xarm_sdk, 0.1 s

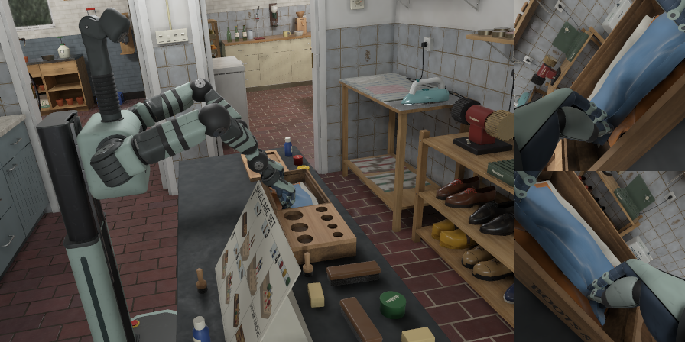R 577 -52 40, -7 0 -100, 100 -3 -7, 0, tips 14 37 105, 19 46 107, 2 41 104, -10 38 102. L 588 120 42, 4 0 -100, -100 4 -4, 0, tips 13 -31 105, 18 -42 105, 3 -40 105, -11 -38 102. Base. Camera 292 -1324 728, 14 91 -39, 98 -18 -8
right.set_servo_cartesian([576.8, -51.9, 40.4, -176.0, 0.0, 88.4])
right.set_gripper_position(0)
right.move_thumb(13.9, 37.1, 104.7)
right.move_index(19.1, 45.8, 106.6)
right.move_middle(1.8, 40.6, 104.1)
right.move_ring(-10.2, 38.0, 102.3)
left.set_servo_cartesian([588.3, 120.1, 42.2, -178.0, 0.0, -92.0])
left.set_gripper_position(0)
left.move_thumb(12.7, -31.4, 105.0)
left.move_index(18.1, -41.8, 105.4)
left.move_middle(2.8, -40.1, 105.1)
left.move_ring(-10.6, -38.3, 102.3)
base.move(0.0, 0.0, 0.0)

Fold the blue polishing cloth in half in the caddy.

right.set_servo_cartesian([578.4, -52.4, 39.7, -176.0, 0.0, 88.4])
right.move_thumb(13.1, 33.0, 103.2)
right.move_index(18.1, 48.2, 104.6)
right.move_middle(2.9, 49.7, 104.6)
right.move_ring(-11.2, 51.7, 103.2)
left.set_servo_cartesian([589.3, 120.4, 41.1, -178.4, 0.1, -92.0])
left.move_thumb(13.2, -32.5, 102.4)
left.move_index(17.6, -47.9, 104.5)
left.move_middle(3.9, -48.7, 104.1)
left.move_ring(-10.6, -50.0, 102.3)
